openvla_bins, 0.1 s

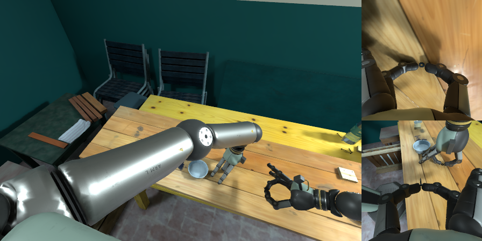R 321 262 621, -75 8 66, 48 -62 62, 1, tips 0 -11 129, 23 99 133, 0 7 130, -23 95 135. L 239 230 811, 0 72 70, 76 -45 47, 12, tips 0 15 129, 23 -101 131, 0 -14 131, -23 -103 129. Camera 737, 0 -71 -71

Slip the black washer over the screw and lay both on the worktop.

128 128 128 128 128 128 0 128 128 128 128 128 128 128 128 128 128 128 128 128 128 128 128 128 128 26 128 129 128 128 128 128 128 128 128 128 128 128
